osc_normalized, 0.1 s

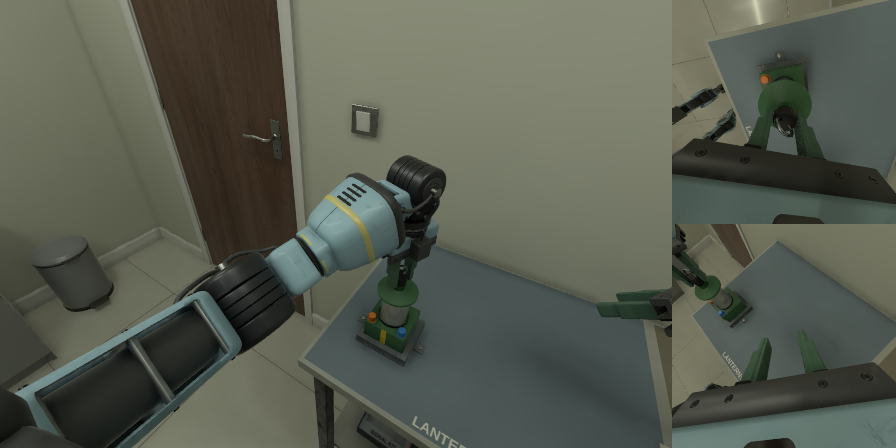R 552 -277 264, 49 44 -75, 66 -75 0, 38. L 590 41 187, -1 -1 -100, 78 -63 0, 31. Base. Camera 134 27 629, 77 25 -58, 31 -95 0

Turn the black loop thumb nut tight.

[0.000, 0.000, 0.000, 0.000, 0.000, 0.000, 0.32, 0.000, -0.002, -0.003, -0.003, -0.001, -0.302, 0.65, 0.000, 0.000, 0.000]
